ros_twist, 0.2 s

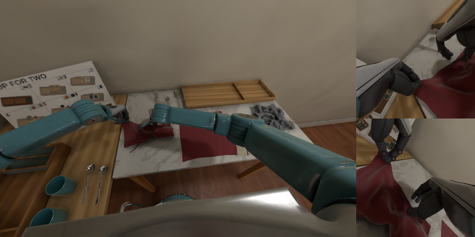R 511 71 876, 0 10 -99, 98 21 2, 24, tips 15 27 124, 21 66 125, 4 67 125. L 517 210 911, 0 -7 -100, -99 17 -1, 0, tips 13 -49 120, 21 -50 124, 4 -53 124. Base. Camera 127 -9 1402, 60 -8 -79, -13 -99 0

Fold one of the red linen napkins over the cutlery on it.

right_twist: {linear: {x: 0.002, y: 0.006, z: -0.024}, angular: {x: 0.00, y: 0.00, z: 0.00}}
right_gripper: {position: 0.024}
right_thumb: {thumb_x: 0.000, thumb_y: 0.000, thumb_z: 0.000}
right_index: {index_x: 0.000, index_y: 0.000, index_z: 0.000}
right_middle: {middle_x: 0.000, middle_y: 0.000, middle_z: 0.000}
left_twist: {linear: {x: 0.000, y: 0.000, z: 0.000}, angular: {x: 0.00, y: 0.00, z: 0.00}}
left_gripper: {position: 0.000}
left_thumb: {thumb_x: 0.000, thumb_y: 0.000, thumb_z: 0.000}
left_index: {index_x: 0.000, index_y: 0.000, index_z: 0.000}
left_middle: {middle_x: 0.000, middle_y: 0.000, middle_z: 0.000}
cmd_vel: {linear: {x: 0.000, y: 0.000}, angular: {z: 0.00}}
